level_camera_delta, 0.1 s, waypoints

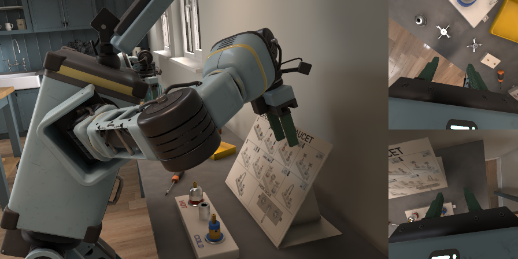R 187 254 729, 30 95 0, 26 -8 -96, 48. L -235 334 1602, 0 100 -2, 65 -1 -76, 66. Base. Camera 570, -2 29 96, 100 7 0

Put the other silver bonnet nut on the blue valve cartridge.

R500500500500500500500 L474536581502476500500 B500500500
